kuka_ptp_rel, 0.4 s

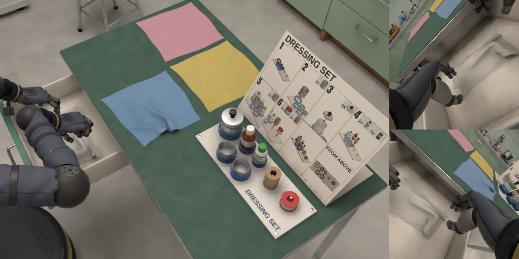R joints 70 32 -104 116 -155 78 -84, 465 -64 804, 0 0 -100, 100 4 0, 33, tips 15 23 124, 24 71 125, 6 71 125, -10 40 66, -22 39 59. L joints 60 45 -106 118 11 -64 89, 428 128 743, 0 0 -100, -98 19 0, 55, tips 15 -14 124, 24 -85 125, 6 -83 125, -10 -40 66, -21 -39 60. Torso joints 685. Base. Camera 303 -891 1895, 35 46 -82, 79 -61 0

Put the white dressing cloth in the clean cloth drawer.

R: GRIP(32.5)
L: PTP_REL {A1 -1.76, A2 -0.46, A3 0.23, A4 -1.09, A5 -2.10, A6 -0.17, A7 1.70}
L: GRIP(33.0)
L: SET_thumb({thumb_x -0.3, thumb_y -3.8, thumb_z -0.1})
L: SET_index({index_x 0.1, index_y 11.0, index_z -0.1})
L: SET_middle({middle_x 0.0, middle_y 7.7, middle_z 0.0})
